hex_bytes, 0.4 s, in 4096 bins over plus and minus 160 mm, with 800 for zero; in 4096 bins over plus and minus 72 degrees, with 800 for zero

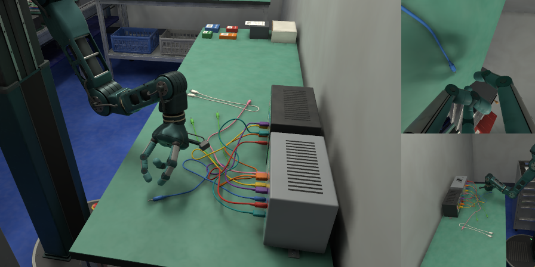R -115 572 648, -29 64 -71, -42 -75 -51, 32, tips 0 29 107, 19 11 152, -19 11 153. Base. Camera 1488, -1 56 83, 100 1 0

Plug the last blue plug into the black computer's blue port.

8327CA8268085189F0C84800800800800800800800800800800800800
